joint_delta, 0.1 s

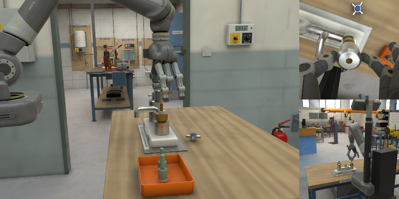R joints -20 31 -46 95 3 76 31, 600 -131 201, 0 0 -100, 10 -99 0, 48, tips 0 -37 176, 30 95 176, 0 34 178, -30 95 176. Torso joints 791. Camera 304 -1018 349, 27 95 -19, 96 -28 -3

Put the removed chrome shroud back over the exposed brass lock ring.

R506515510519527463502485t500515496i500500500m500477494r500500500
